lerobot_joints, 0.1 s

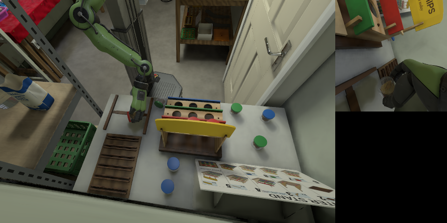R joints -29 53 87 -72 69, 203 -626 87, -47 -33 -82, 52 -85 4, 45, tips 15 17 125, 24 77 125, 6 76 125, -10 42 56. Torso joints 861. Base. Camera 511 -930 741, -21 48 -85, 95 32 -6
{"j1.pos": -29.0, "j2.pos": 53.2, "j3.pos": 86.5, "j4.pos": -72.0, "j5.pos": 68.8, "grip.pos": 47, "thumb_x.pos": 14.9, "thumb_y.pos": 16.8, "thumb_z.pos": 124.5, "index_x.pos": 23.6, "index_y.pos": 76.8, "index_z.pos": 125.2, "middle_x.pos": 6.4, "middle_y.pos": 76.1, "middle_z.pos": 125.0, "ring_x.pos": -10.0, "ring_y.pos": 42.3, "ring_z.pos": 56.0, "t1.pos": 861.2, "forward.pos": 0.0, "left.pos": 0.0, "turn_left.pos": 0.0}

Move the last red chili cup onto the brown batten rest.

{"j1.pos": -23.9, "j2.pos": 49.4, "j3.pos": 78.3, "j4.pos": -72.8, "j5.pos": 67.2, "grip.pos": 31, "thumb_x.pos": 16.9, "thumb_y.pos": 28.8, "thumb_z.pos": 122.5, "index_x.pos": 23.0, "index_y.pos": 71.2, "index_z.pos": 124.5, "middle_x.pos": 6.3, "middle_y.pos": 71.0, "middle_z.pos": 123.4, "ring_x.pos": -10.0, "ring_y.pos": 43.3, "ring_z.pos": 56.0, "t1.pos": 861.2, "forward.pos": 0.0, "left.pos": 0.0, "turn_left.pos": 0.0}
